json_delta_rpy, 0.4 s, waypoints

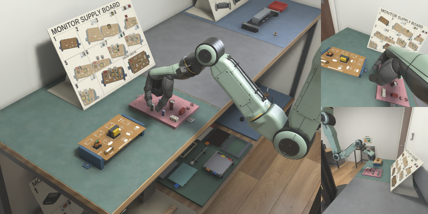R 520 -174 107, 20 21 -96, 76 -65 1, 7, tips 19 38 148, 21 75 150, 8 53 89, -13 48 79. Camera 479 887 876, 2 -81 -59, -100 -6 6

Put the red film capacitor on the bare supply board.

{"arm": {"position": {"x": -87.2, "y": -83.5, "z": -29.6}, "rotation": {"roll": 7.4, "pitch": -4.4, "yaw": -0.4}, "grip": 0.05, "thumb": {"thumb_x": 0.1, "thumb_y": 0.5, "thumb_z": 0.0}, "index": {"index_x": -0.4, "index_y": -0.2, "index_z": -0.1}, "middle": {"middle_x": 0.0, "middle_y": 0.1, "middle_z": 0.2}, "ring": {"ring_x": 0.0, "ring_y": 0.0, "ring_z": 0.1}}}
